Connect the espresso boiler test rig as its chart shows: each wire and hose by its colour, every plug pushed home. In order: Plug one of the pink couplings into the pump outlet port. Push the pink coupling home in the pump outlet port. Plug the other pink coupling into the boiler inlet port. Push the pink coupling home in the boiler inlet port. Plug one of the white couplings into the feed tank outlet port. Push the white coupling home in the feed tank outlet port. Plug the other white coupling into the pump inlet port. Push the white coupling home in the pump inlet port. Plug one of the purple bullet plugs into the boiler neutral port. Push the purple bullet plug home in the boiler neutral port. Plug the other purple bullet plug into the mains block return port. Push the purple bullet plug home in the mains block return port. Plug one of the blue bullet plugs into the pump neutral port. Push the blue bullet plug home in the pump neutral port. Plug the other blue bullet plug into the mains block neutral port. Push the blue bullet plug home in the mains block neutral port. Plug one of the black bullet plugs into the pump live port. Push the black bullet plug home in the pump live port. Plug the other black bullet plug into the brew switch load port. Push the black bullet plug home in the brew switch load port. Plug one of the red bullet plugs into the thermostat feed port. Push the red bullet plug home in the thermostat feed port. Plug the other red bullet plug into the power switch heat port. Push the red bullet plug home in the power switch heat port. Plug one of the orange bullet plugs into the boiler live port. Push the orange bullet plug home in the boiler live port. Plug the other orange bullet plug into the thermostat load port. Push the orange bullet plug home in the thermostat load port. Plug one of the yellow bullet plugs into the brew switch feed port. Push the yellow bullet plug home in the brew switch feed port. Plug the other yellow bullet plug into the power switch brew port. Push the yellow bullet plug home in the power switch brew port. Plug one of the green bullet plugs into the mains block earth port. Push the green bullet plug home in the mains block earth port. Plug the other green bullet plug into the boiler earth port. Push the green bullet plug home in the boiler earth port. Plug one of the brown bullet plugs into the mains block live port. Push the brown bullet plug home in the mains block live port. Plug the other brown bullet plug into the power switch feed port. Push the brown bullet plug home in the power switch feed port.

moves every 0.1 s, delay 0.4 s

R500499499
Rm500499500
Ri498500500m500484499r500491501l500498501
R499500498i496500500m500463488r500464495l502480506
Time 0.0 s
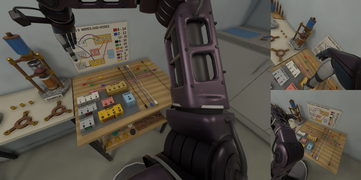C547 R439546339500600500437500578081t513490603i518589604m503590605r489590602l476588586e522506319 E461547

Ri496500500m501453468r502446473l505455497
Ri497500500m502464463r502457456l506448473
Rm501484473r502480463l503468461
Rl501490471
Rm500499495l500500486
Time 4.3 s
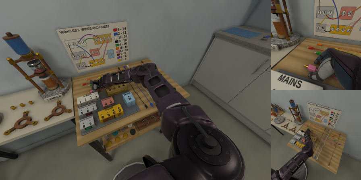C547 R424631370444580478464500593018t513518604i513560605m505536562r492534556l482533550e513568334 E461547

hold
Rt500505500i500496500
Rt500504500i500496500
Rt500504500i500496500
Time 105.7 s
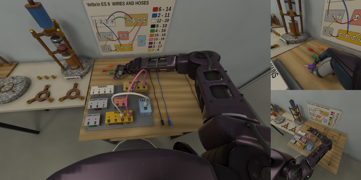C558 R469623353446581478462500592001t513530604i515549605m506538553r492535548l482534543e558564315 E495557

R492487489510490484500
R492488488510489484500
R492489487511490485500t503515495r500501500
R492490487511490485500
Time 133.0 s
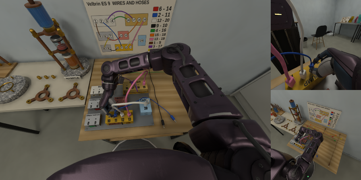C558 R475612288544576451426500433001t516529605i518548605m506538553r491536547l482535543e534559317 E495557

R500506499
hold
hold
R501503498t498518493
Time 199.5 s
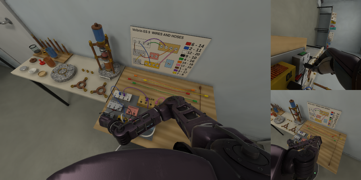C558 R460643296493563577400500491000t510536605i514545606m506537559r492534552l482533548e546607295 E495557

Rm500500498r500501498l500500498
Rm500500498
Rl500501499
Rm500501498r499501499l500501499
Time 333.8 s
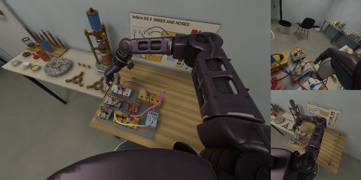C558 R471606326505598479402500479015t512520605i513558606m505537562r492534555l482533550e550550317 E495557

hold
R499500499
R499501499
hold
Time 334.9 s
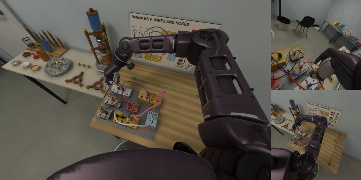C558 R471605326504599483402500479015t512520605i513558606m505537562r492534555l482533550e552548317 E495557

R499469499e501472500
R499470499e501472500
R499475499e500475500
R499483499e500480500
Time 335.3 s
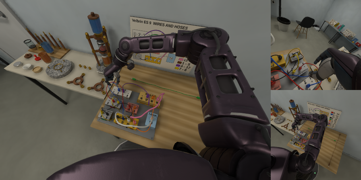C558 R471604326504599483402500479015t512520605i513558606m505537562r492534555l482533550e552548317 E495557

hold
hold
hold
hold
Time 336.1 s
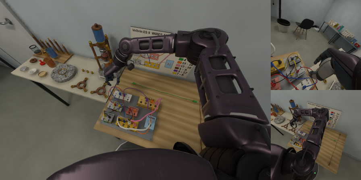C558 R471605326504599483402500479015t512520605i513558606m505537562r492534555l482533550e552547317 E495557

R508499515500521500500
R507499515500521500500
R507499516499521500500e508484496
R507500517499521500500
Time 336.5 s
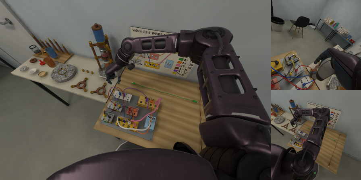C558 R472605328502598483401500489015t512520605i513559606m505537562r492534555l482533550e554546317 E495557

R507500517499521500500
R508500517499521500500
R508500517499522501500
R508501518499522501500
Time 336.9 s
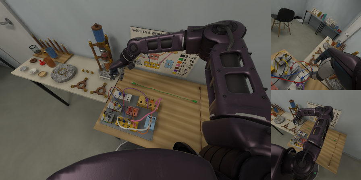C558 R476605335496598482402500520016t512520605i513559606m505537562r492534555l482533550e558542315 E495557

R508501518499521501500
R508502519499521501500e495487498
R509503519499521501500e497493499
R509504520499521501500e499499500
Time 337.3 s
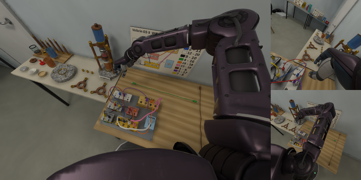C558 R479605343490598482412500547016t512520605i513559606m505537562r492534555l482533550e559536314 E495557

R509504521499522502500e502503500
R509505521499522502500e506511501
R510506521498522503500e509518502
R510506522498521503500e508519502
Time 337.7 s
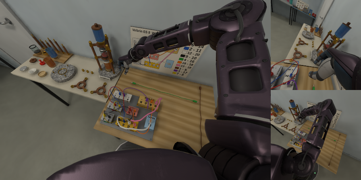C558 R482606349485597483426500567016t512520605i513559606m505537562r492534555l482533550e557531313 E495557

R511507523499521504500e505517502
R511509523499521504500e502515502
R512509524499521505500e501515502
R513510524499521505500
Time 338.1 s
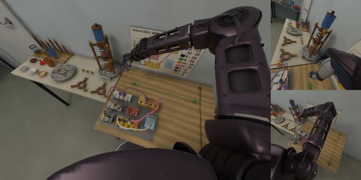C558 R486608359477596487450500587016t512520605i513559606m505537562r492534555l482533550e559535314 E495557

R514511523499521506500
R515516512499521506500
R514522499500520507500
R510530490501519508500
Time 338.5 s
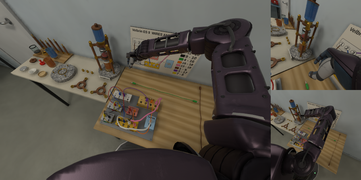C558 R490611368468595492476500597016t512520605i513559606m505537562r492534555l482533550e560541314 E495557

R505537488502519510500
R502544489502518512500e507549492
R502548491503517513500
R502547492504513513500
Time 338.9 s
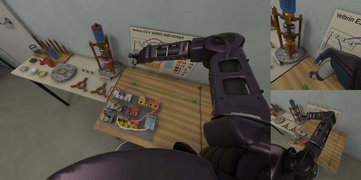C558 R496618372459591501503500600016t512520605i513559606m505537562r492534555l482533550e563549314 E495557

R502546492504511512500
R502541492504508511500
R501536494504506510500e498539482
R501529496503503507500e496528486
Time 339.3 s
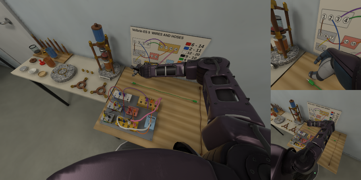C558 R497635369448584514526500597016t512520605i513559606m505537562r492534555l482533550e567567311 E495557

R500523497502501504500e495520490
R499512498501500502500e496511495
R499505499
hold
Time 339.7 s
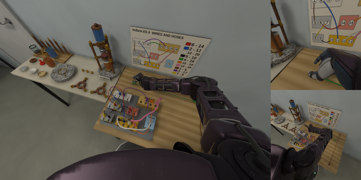C558 R497648368439576523535500594016t512520605i513559606m505537562r492534555l482533550e567585304 E495557

hold
hold
hold
hold
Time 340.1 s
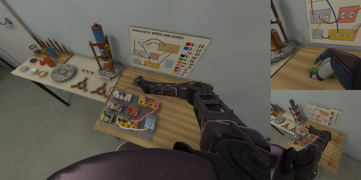C558 R497655367436573524535500594016t512520605i513559606m505537562r492534555l482533550e566591302 E495557

R499498500
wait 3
R501506501500503500500i500499500
R503511503500505500500
R502515503e492515493
R500513501500502500500e494514492
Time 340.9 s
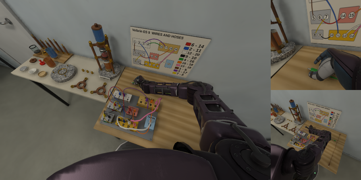C558 R497655367436573524535500594016t512520605i513559606m505537562r492534555l482533550e566591302 E495557

R500508499
Rt501501500
R499500499
hold
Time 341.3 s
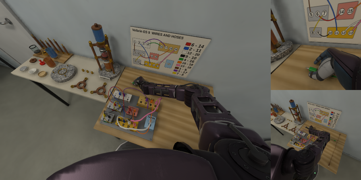C558 R498659369437573527539500592015t512520605i513558606m505537562r492534555l482533550e564594301 E495557

hold
Rt500506500i500494500
hold
R499500500t499506500i500493500
Rt500505500i501493500
Rt500505500i501493500
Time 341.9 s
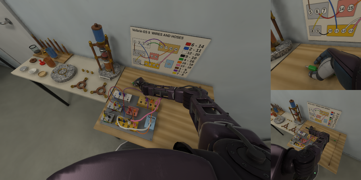C558 R498660369437573527540500592014t513520605i513558606m505537562r492534555l482533550e563596299 E495557

Rt500506500i501493500
Rt500505498i500494498
Rt501510496i502489495m500500498r500500498l500501499
Rt502516494i503484493m500500497l500500498
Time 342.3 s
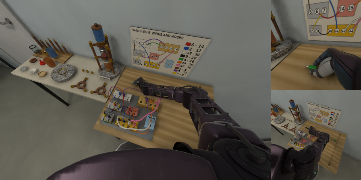C558 R498660369437573527540500592004t513527605i513550606m505537562r492534555l482533550e562596299 E495557

Rt502516494r500500497
Rt502517494m500500497l501500498
R500500499t502516494m500500497r500500498l501501498
Ri501484493r500500498
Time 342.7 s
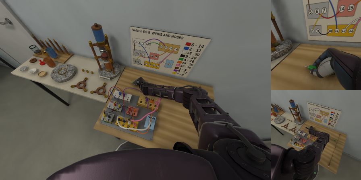C558 R498660369437573527540500592002t513528605i514548606m505537561r492534555l482533549e562596299 E495557

Rm500500497r500500498l500500498
R499500499
Rt504515495m500500498r500500498l500500498
Rt505515495i498484493m500500498r500500498
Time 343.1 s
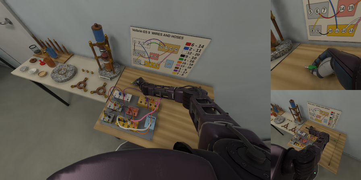C558 R498661369437573527540500592000t512529604i516548606m505537558r492534552l483533547e562596299 E495557

hold
hold
Ri503485494m500501499r500501499l500501499
hold
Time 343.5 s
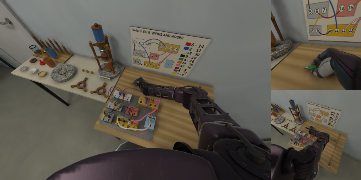C558 R498661369437573527540500592000t511530604i518548606m505537555r492533550l482533545e562596299 E495557

hold
R499494499
R499485499r499501499l500501499
R499478500500496497500
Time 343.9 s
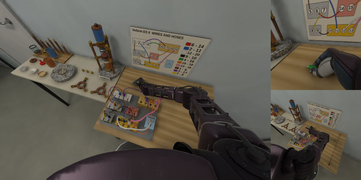C558 R498661369437573527540500592001t514529605i513548606m505537553r492534549l482534544e562596299 E495557

R499478500498490493500
R499479500497485490500
R498480500496483488500
R498481499497483487500e500460520
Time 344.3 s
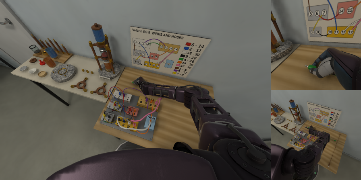C558 R498657368437573527540500592002t514529605i514548606m505538553r492535547l482535543e563595299 E495557

R497480499498483487500e496459519
R497480499498482488500e494458517
R498480499499482488500e492458515
R498481499500482487500
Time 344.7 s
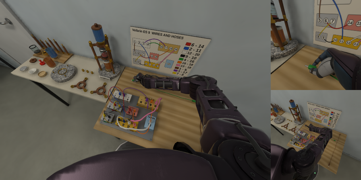C558 R498650368444582513522499598002t514529605i514548606m505538553r491535547l482535542e566585305 E495557

R497481498500483487500
R497481498501483487500e487467509
R497481497502483487500e491471505
R497482495503483487500e494477503
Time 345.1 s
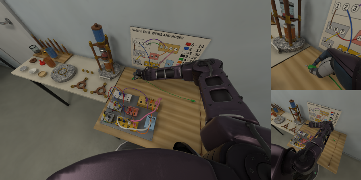C558 R498643368456590500498499600002t514529605i514548606m505538553r491535547l482535542e564569311 E495557

R496482494503483488500e495479503
R495483492504483488500e498486501
R494484490505482488500e500488500
R494486487505482488500e504495499
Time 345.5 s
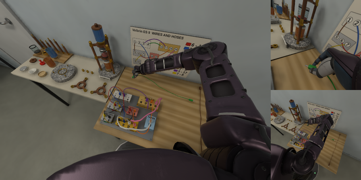C558 R498637367473596494476499597002t514529605i514548606m505538553r491535547l482535542e560557315 E495557

R493488486506483489500e504497499
R493491484506483490500t501516495r500501500
R492494483507483490500
R492497481508482490500
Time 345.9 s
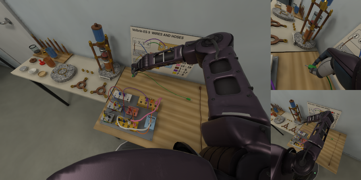C558 R497630364490599496454499589002t515529605i514548606m505538553r491535547l482535542e559550315 E495557

R492499481509482490500
R493500481509483491500
R493502481509483492500
R493503480509483493500
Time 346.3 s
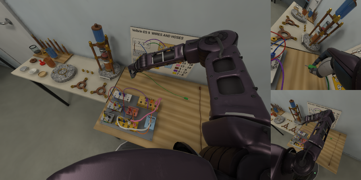C558 R495628359503600503436500576002t514529605i514548606m505538553r491536547l482535542e560548315 E495557

R493504481510483493500
R493504481510483494500
R494506481511483494500e501504500
R494507481511483495500
